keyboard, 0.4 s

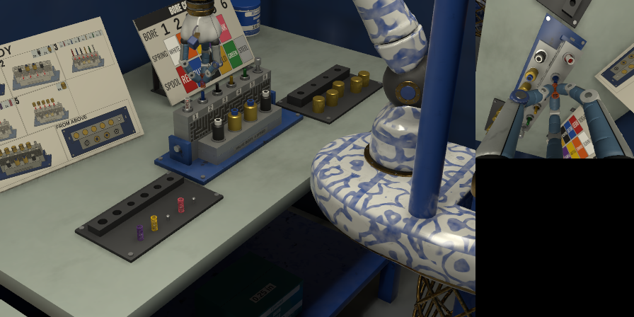R -83 741 1587, 0 100 0, -79 0 62, 7, tips 0 -10 146, 11 6 147, -11 6 146. Base. Camera 938, 0 52 86, 100 1 0

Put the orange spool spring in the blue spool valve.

> f9 s1 x7
